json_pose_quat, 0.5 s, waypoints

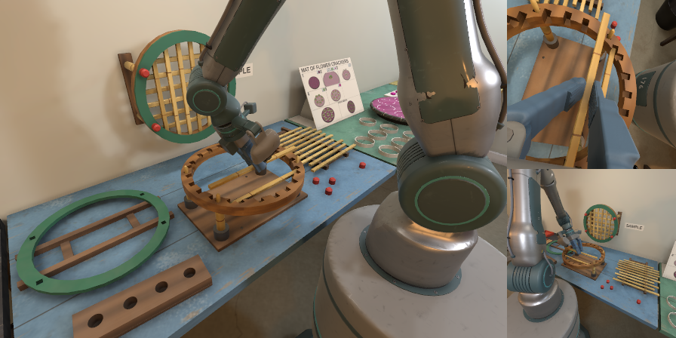R 383 110 164, 4 -51 -86, -99 -12 3, 12. Base. Camera -92 427 516, 71 -45 -54, -53 -85 0
{"arm": {"position": [0.383, 0.110, 0.164], "rotation": [0.186, 0.726, -0.635, 0.188], "gripper": 0.012}, "base": [0.000, 0.000, 0.000]}

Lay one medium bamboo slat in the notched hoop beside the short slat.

{"arm": {"position": [0.381, 0.112, 0.150], "rotation": [0.187, 0.726, -0.635, 0.185], "gripper": 0.000}}
